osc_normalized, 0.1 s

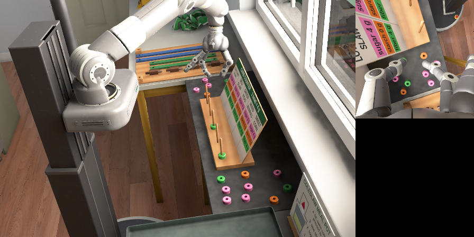R 418 506 119, -7 -28 -96, -98 21 1, 40, tips 0 -33 176, 30 125 157, 0 30 178, -30 123 159. Camera 531 -1227 1083, -14 81 -56, 99 10 -11

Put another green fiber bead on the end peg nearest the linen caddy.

[0.069, 0.010, -0.090, 0.000, 0.000, 0.000, 0.48, 0.000, 0.000, 0.000, 0.000, 0.000, 0.000, 0.000, 0.000, 0.000, 0.000, 0.000, 0.000]
